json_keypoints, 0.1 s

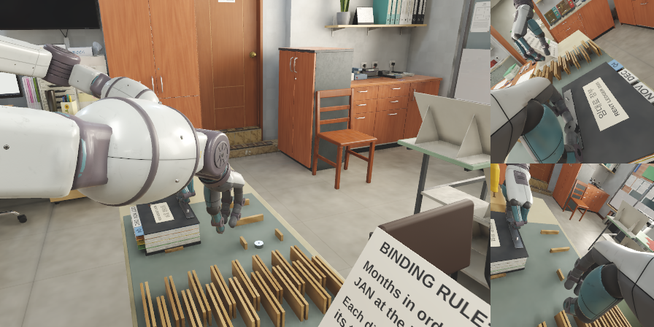R 712 145 937, -3 6 -100, 48 87 4, 14, tips 21 41 153, 33 75 154, 9 75 154. L 575 414 863, 3 -5 -100, -44 90 -6, 7, tips 25 -38 133, 27 -75 135, 9 -56 79. Base. Camera 751 -589 1351, 2 94 -34, 100 -2 -2
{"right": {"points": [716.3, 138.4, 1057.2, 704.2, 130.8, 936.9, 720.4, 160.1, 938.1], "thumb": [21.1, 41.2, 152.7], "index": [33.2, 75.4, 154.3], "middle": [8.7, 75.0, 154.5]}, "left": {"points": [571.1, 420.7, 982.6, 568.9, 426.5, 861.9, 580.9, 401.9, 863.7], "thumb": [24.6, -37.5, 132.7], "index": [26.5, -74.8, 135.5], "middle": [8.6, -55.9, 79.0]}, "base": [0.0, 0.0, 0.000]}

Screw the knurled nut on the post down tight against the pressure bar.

{"right": {"points": [715.7, 138.1, 1056.2, 703.4, 130.5, 935.9, 719.7, 159.9, 937.1], "index": [33.2, 75.6, 154.4], "middle": [8.7, 75.3, 154.4]}, "left": {"points": [572.9, 418.8, 983.5, 572.6, 421.6, 863.2, 574.3, 401.7, 864.3], "thumb": [26.2, -52.2, 125.8], "index": [30.1, -58.3, 126.3], "middle": [8.7, -55.1, 79.5]}, "base": [-0.1, 0.0, 0.000]}
